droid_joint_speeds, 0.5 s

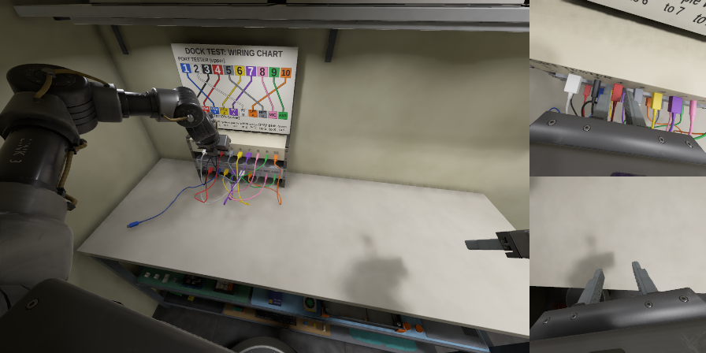R joints 129 71 -123 128 -65 -3 -55, 473 -400 244, 41 14 -90, 34 -94 1, 50. L joints 108 42 -122 92 -51 -15 -35, 683 373 197, 55 7 -83, 13 -99 -1, 24. Torso joints 810. Base. Camera 130 23 651, 70 21 -69, 29 -96 0

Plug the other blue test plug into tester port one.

[0.01, 0.00, 0.00, 0.00, -0.01, 0.00, 0.00, 0.54, 0.22, 0.10, -0.02, 0.37, -0.20, -0.03, 0.23, 0.78, -0.002, 0.000, 0.000, 0.000]
